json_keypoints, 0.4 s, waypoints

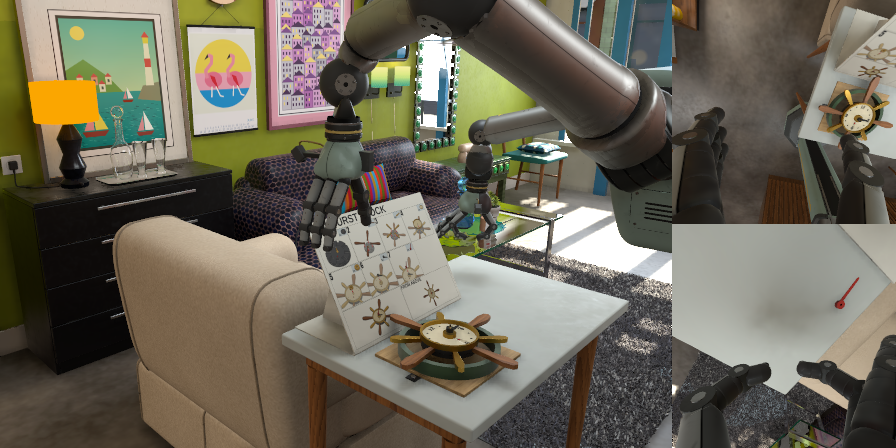R 624 -416 101, 2 2 -100, 81 58 3, 25, tips 0 -22 129, 23 103 129, 0 21 130, -23 102 129. L 478 363 351, 0 1 -100, 9 -100 -1, 126, tips 0 76 145, 23 -74 147, 0 -74 147, -23 -74 147. Base. Camera -109 1091 640, 61 -74 -29, -77 -64 1
{"right": {"points": [621.2, -418.1, 221.0, 605.5, -428.9, 100.4, 642.3, -402.6, 101.8], "thumb": [0.0, -22.4, 128.6], "index": [23.0, 102.5, 129.3], "middle": [0.0, 20.6, 130.3], "ring": [-23.0, 102.1, 129.2]}, "left": {"points": [478.3, 362.0, 471.3, 485.0, 289.9, 350.9, 471.2, 435.4, 351.7], "thumb": [0.0, 75.7, 144.9], "index": [23.0, -74.0, 146.6], "middle": [0.0, -74.0, 146.6], "ring": [-23.0, -74.0, 146.6]}, "base": [0.0, 0.0, 0.000]}

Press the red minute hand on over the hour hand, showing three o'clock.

{"right": {"points": [667.8, -347.4, 168.3, 649.4, -349.1, 47.6, 694.5, -344.7, 49.2], "thumb": [0.0, -22.0, 128.6], "index": [23.0, 102.5, 129.4], "middle": [0.0, 20.4, 130.2], "ring": [-23.0, 102.1, 129.1]}, "left": {"points": [478.6, 363.8, 470.9, 485.1, 291.4, 350.6, 471.4, 436.9, 351.2]}, "base": [0.4, 0.5, -0.001]}
